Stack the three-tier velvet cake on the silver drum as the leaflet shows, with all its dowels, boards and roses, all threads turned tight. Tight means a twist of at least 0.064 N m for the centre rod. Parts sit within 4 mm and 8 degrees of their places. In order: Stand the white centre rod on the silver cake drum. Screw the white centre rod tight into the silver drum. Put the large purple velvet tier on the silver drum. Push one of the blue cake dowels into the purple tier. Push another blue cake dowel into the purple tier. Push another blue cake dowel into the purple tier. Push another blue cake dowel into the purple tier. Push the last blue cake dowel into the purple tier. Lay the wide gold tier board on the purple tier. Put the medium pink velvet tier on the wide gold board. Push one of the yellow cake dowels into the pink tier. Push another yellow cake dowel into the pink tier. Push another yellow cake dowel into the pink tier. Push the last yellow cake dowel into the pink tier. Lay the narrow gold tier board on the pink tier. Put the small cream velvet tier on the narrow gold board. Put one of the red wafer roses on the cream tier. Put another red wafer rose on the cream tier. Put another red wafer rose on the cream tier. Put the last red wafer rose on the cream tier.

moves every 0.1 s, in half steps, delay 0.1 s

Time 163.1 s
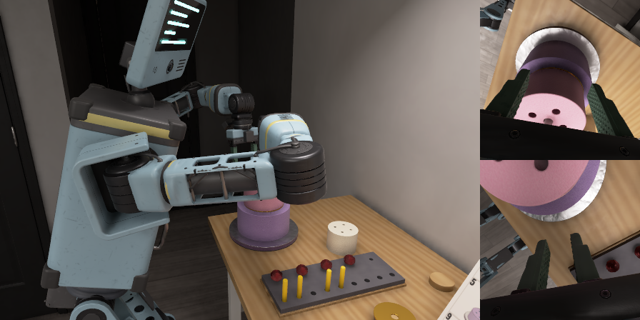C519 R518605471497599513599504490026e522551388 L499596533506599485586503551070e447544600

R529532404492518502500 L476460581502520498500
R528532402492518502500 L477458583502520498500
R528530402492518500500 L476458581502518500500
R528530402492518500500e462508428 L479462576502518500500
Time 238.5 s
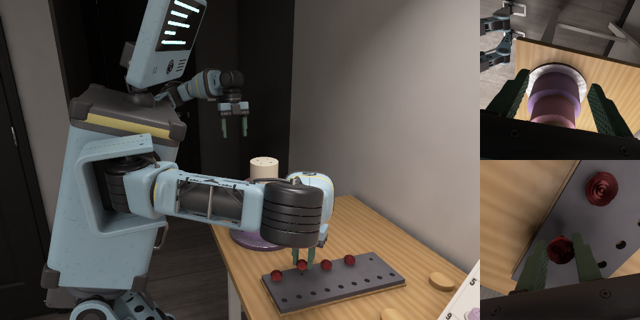C519 R537636442498600499587501451029e517559372 L491581563504599485596501528070e425546609

R475420544e507460525
R467420558e513460540
R462424563e514462548
R465420567500498500500e511458551
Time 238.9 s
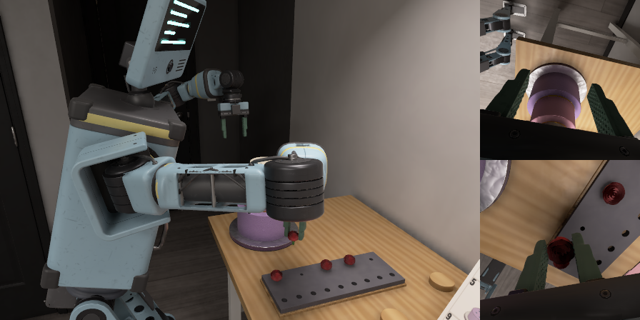C519 R530618454498600498587501451029e520550380 L491581563504599485596501528070e425546609

R465420565e508454556
R465422565
R465424565
R465422565
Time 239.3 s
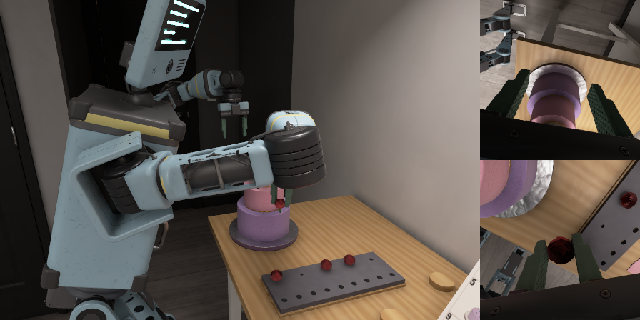C519 R523600468499600498588500452029e521540393 L491581563504599485596501528070e425546609

R463420565
R462420563e489452566
R464422563e485452565
R467424566e483458565
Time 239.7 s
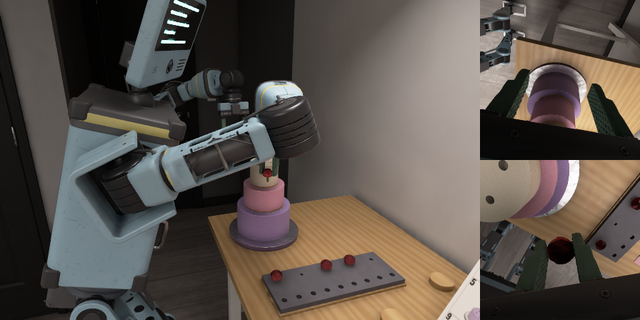C519 R515583483499600498588500452029e519530407 L491581563504599485596501528070e425546609

R477430572500498500500e481462574
R488438580
R513460587
R535484587
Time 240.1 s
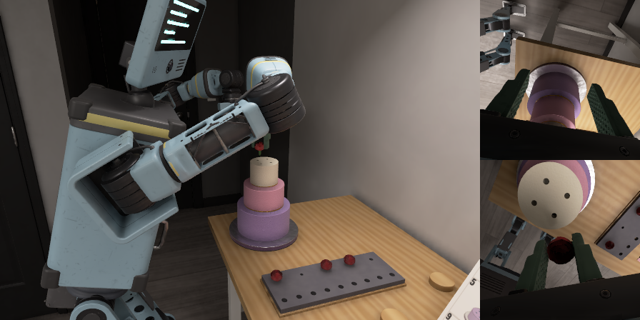C519 R513569500499600498588500453029e514524425 L491581563504599485596501528070e425546609

R538504572
R531518551
R518528525
R508532507
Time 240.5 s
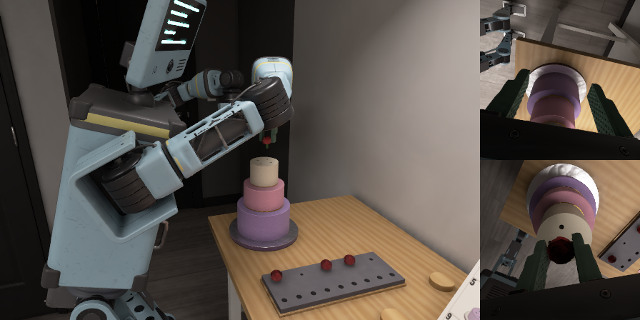C519 R519573512499600498588500453029e512528437 L491581563504599485596501528070e425546609

R502520500
hold
R500500500
hold
R500502500e498494498
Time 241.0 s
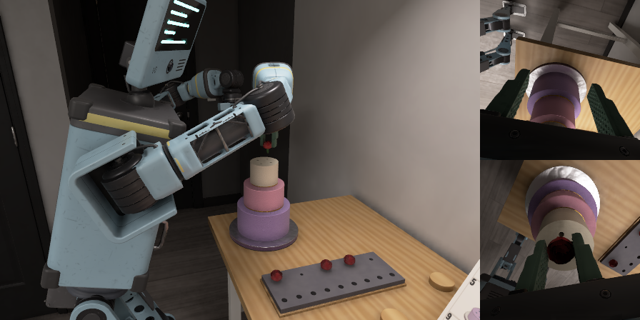C519 R520575512499600498588500453029e513529437 L491581563504599485596501528070e425546609

R500512498
R497522497
R499526496
R500526498
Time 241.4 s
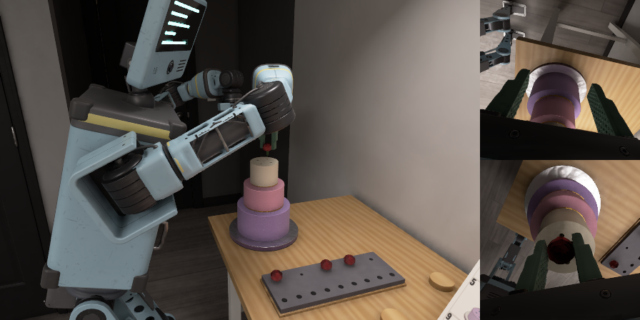C519 R519578512499600498588500453029e514530436 L491581563504599485596501528070e425546609

R500524500
R500520500
R500512500
hold
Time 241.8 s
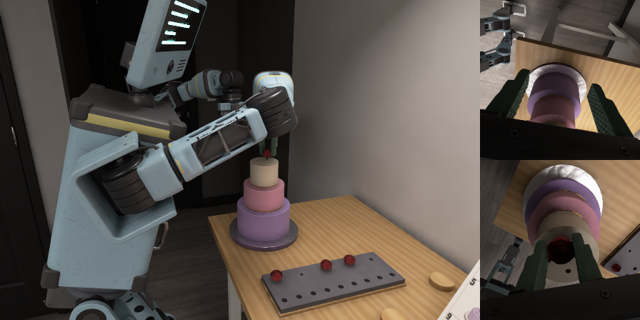C519 R519583511499600498588500453029e515532436 L491581563504599485596501528070e425546609

hold
R500500500500500500508
hold
hold
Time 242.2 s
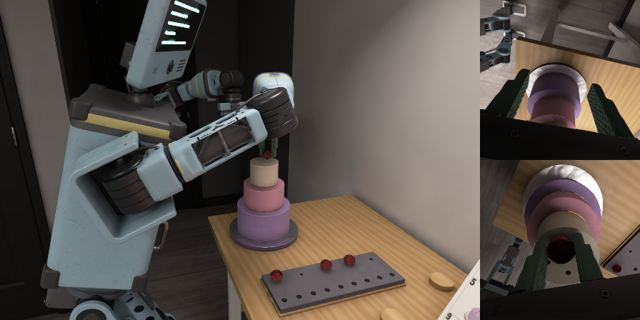C519 R519583511499600498588500453037e515532436 L491581563504599485596501528070e425546609

hold
hold
hold
hold
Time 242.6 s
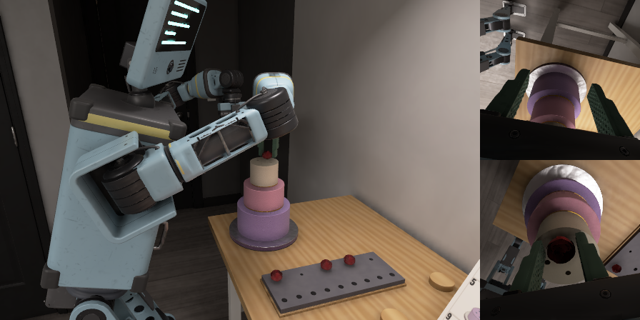C519 R519583511499600498588500453037e515532436 L491581563504599485596501528070e425546609

hold
R500484500
R497466497500500500509
R484452481e494472481
